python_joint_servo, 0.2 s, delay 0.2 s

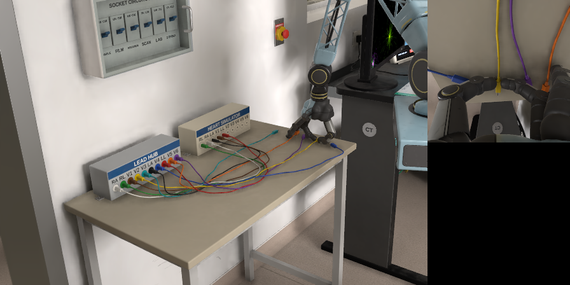R joints 55 44 10 123 -51 12 30, 425 -408 5, 3 -9 -100, 88 -47 7, 6, tips 0 -16 157, 30 110 168, 0 13 160, -30 118 162. Torso joints 571. Base. Camera 260 1490 799, 27 -88 -38, -96 -27 -6
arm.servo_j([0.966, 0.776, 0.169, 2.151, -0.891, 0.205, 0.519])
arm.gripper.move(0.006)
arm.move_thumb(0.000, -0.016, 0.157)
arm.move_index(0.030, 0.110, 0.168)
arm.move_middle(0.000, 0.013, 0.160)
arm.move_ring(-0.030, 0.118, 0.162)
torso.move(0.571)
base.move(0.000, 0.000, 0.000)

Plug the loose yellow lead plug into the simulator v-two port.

arm.servo_j([0.981, 0.779, 0.190, 2.145, -0.881, 0.230, 0.507])
arm.gripper.move(0.000)
arm.move_thumb(0.000, -0.007, 0.152)
arm.move_index(0.030, 0.102, 0.173)
arm.move_middle(0.000, -0.002, 0.152)
arm.move_ring(-0.030, 0.109, 0.169)
